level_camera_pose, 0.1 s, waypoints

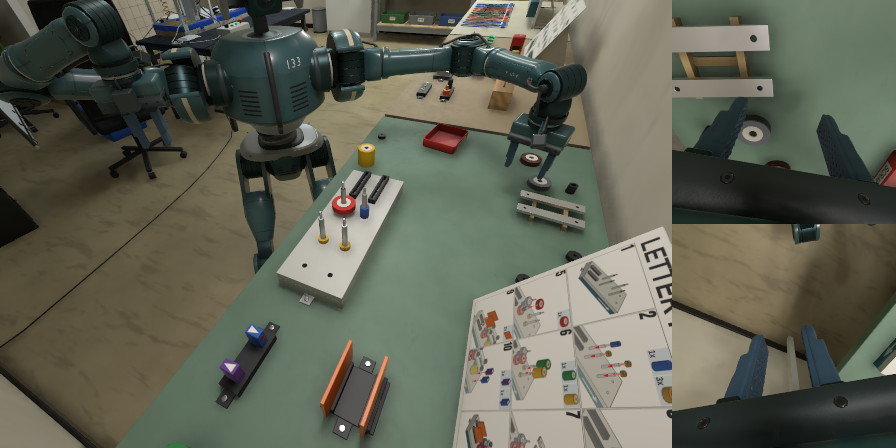R -394 300 577, 1 100 1, 97 -1 23, 33. L 446 441 628, 10 99 10, -71 0 71, 67. Base. Camera 542, -3 70 71, 100 5 0
R401575394501600501597499523033 L611610407510599510429500571067 B500500500

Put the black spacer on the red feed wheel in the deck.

L631614409516598507457501590067
